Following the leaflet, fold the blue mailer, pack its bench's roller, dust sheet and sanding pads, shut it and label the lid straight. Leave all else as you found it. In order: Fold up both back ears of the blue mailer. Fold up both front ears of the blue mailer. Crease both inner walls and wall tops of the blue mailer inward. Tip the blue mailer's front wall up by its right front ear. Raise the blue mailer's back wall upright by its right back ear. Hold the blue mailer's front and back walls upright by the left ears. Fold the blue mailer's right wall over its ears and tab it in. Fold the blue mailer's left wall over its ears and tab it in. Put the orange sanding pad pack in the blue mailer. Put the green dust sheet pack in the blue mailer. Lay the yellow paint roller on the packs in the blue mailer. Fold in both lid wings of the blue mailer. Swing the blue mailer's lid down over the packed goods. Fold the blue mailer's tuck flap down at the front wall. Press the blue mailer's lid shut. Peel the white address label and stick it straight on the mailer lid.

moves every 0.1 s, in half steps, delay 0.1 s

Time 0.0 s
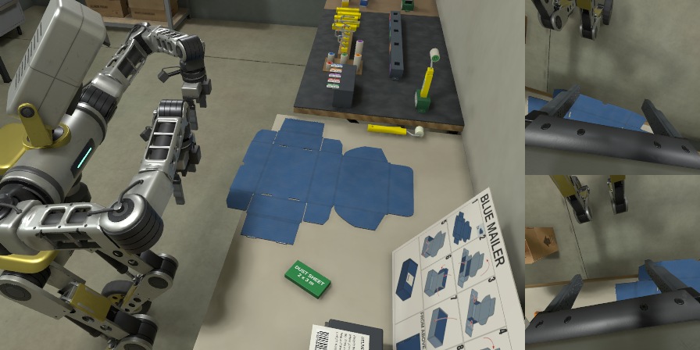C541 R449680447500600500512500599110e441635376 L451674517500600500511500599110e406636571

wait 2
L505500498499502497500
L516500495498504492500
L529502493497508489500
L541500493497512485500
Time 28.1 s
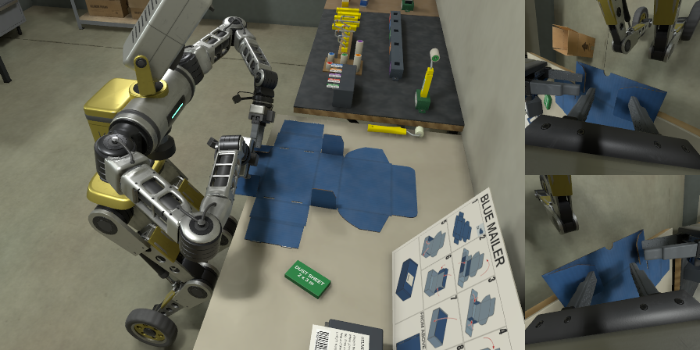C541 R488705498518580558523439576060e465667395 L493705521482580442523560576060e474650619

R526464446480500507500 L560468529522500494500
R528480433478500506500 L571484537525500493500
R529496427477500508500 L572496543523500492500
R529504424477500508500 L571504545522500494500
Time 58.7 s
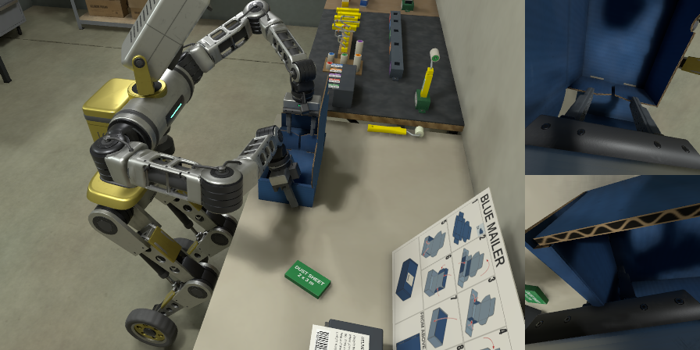C541 R521715465534591479524513596019e477649411 L529699529501600500403501523065e497628592

hold
hold
hold
hold
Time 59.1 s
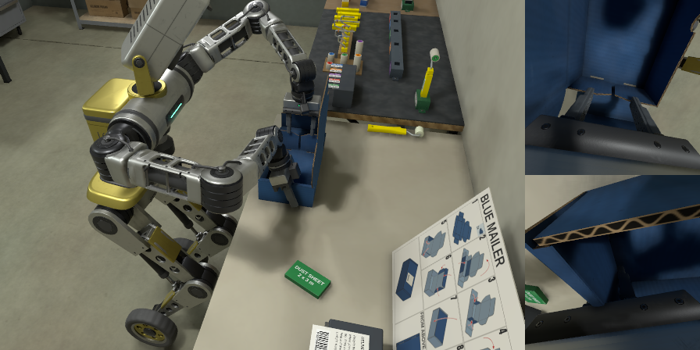C541 R521715465534591479524513596019e477649411 L529699529501600500403501523065e497628592

hold
hold
L504504500500500500500
hold
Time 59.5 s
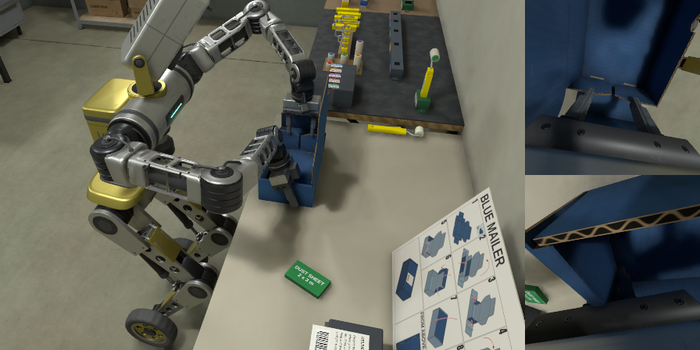C541 R521715465534591479523513596019e477649411 L529699529501600500403501524065e497628592

hold
hold
L504504500
hold
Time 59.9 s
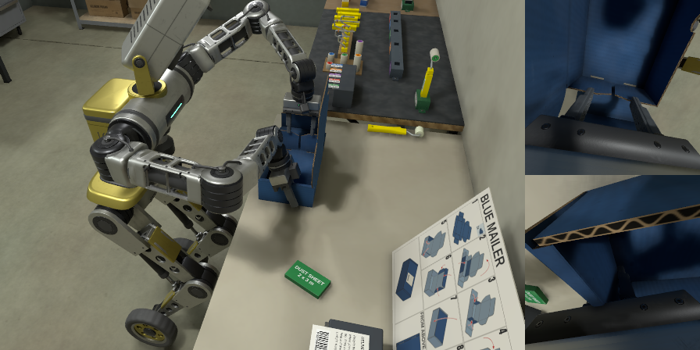C541 R521715465534591479523513596018e477649411 L529698529501600500403501523065e497628592

hold
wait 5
R505524498504500493490 L504504500500500500540
R506506501515498490500 L503500499501500503540
R506504501518498489500 L492484502503502504535
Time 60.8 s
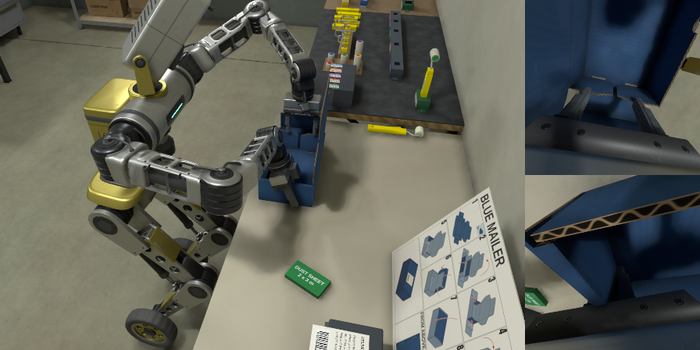C541 R522715466535592483524508597015e477649411 L530698530501600499403501523090e497628592

R504506500510500490500 L485464506502504501500
R502506501504500493500 L483444509500516500500
L484438512500532500500
L488458514500546500500
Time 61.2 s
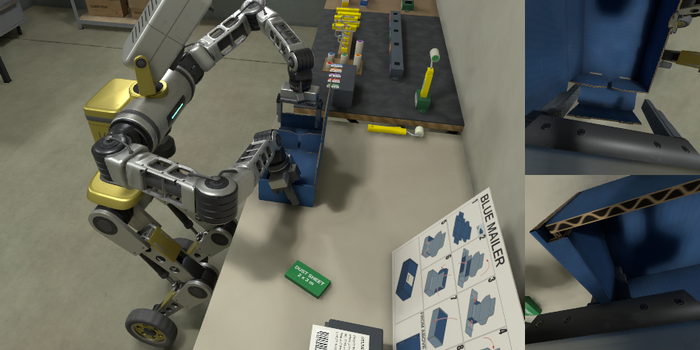C541 R522714466538592491524499597010e474650406 L527689531500600500405500532110e494626594

L491482516500554500500
L493494517500558500500e489504515
L494496515500558500500
L499496513501558498500
